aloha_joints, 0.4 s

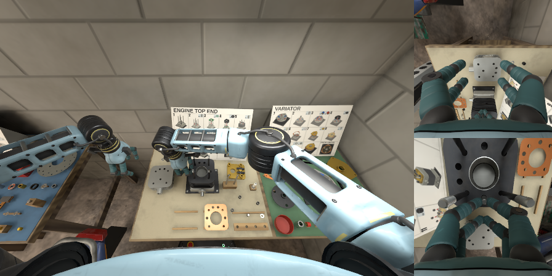R joints 72 -12 -98 65 -106 91 79, 402 91 954, 0 -21 -98, -100 -1 0, 5, tips 18 -8 132, 19 13 132, -19 7 130, -19 -5 131. L joints 69 78 -84 118 -101 79 41, 397 326 1004, 0 0 -100, 100 1 0, 57, tips 18 36 131, 19 -37 131, -19 -36 131, -19 37 131. Torso joints 832. Base. Head 0 52. Camera 129 3 1526, 62 0 -79, 0 -100 0
[1.197, 1.353, -1.473, 2.053, -1.769, 1.371, 0.722, 0.51, 0.018, 0.036, 0.131, 0.019, -0.037, 0.131, -0.019, -0.036, 0.131, -0.019, 0.037, 0.131, 1.261, -0.213, -1.716, 1.126, -1.855, 1.584, 1.375, 0.04, 0.018, -0.008, 0.132, 0.019, 0.013, 0.132, -0.019, 0.007, 0.130, -0.019, -0.005, 0.131, 0.832, 0.000, 0.000, 0.000, -0.001, 0.901]

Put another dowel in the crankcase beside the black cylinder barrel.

[1.197, 1.353, -1.473, 2.053, -1.769, 1.371, 0.722, 0.51, 0.018, 0.037, 0.131, 0.019, -0.038, 0.131, -0.019, -0.036, 0.131, -0.019, 0.037, 0.131, 1.249, -0.205, -1.726, 1.122, -1.863, 1.567, 1.370, 0.00, 0.018, 0.001, 0.128, 0.019, 0.000, 0.127, -0.019, -0.001, 0.127, -0.019, 0.004, 0.127, 0.832, 0.000, 0.000, 0.000, -0.001, 0.901]
